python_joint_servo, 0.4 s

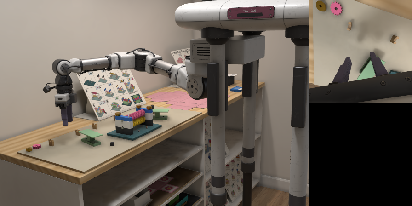R joints 20 101 -90 88 -79 90 39, 749 236 973, 0 0 -100, 48 -88 0, 46. Torso joints 642. Base. Camera -386 1198 1381, 57 -79 -23, -82 -57 -4
arm.servo_j([0.344, 1.760, -1.579, 1.536, -1.377, 1.571, 0.687])
arm.gripper.move(0.046)
torso.move(0.642)
base.move(0.000, 0.000, 0.000)

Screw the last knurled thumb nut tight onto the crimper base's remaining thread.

arm.servo_j([0.054, 1.696, -1.618, 1.138, -1.439, 1.576, 0.098])
